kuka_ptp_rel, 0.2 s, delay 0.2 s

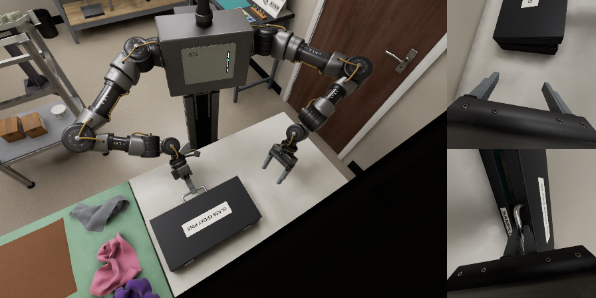R joints 65 46 -105 127 0 -64 2, 519 -164 929, 75 26 -60, 58 16 80, 10. L joints 94 45 -116 115 -32 -14 71, 539 176 959, 35 -47 -81, -94 -24 -26, 90. Torso joints 789. Base. Camera 907 -182 1835, -52 18 -84, 26 96 5

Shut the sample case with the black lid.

R: PTP_REL {A1 -0.17, A2 0.02, A3 -0.06, A4 0.09, A5 0.57, A6 -0.08, A7 -0.54}
R: GRIP(7.1)
L: PTP_REL {A1 0.05, A2 0.03, A3 0.00, A4 0.15, A5 -0.03, A6 -0.10, A7 0.06}
